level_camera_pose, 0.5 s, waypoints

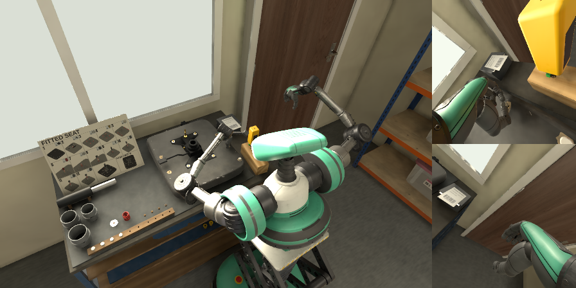R 423 860 1184, 11 99 9, -40 -4 92, 55, tips 15 12 125, 21 82 126, 4 82 126, -13 83 122, -28 85 109. L 89 1061 1060, 2 100 -2, -7 -1 -100, 4, tips 17 -33 107, 18 -59 108, 6 -45 63, -10 -43 55, -22 -42 50. Base. Camera 1914, 1 71 71, 100 -2 0
R606715546511599509460496592055t500500500i500500500m500500500r500500500l500500500 L522765515502600498493499400004t500500500i500500500m500500500r500500500l500500500 B500500500

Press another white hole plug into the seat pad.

R606715546511599509460496592056 L522768515503600495492495400000t500493496i501508496m500501500l501501501
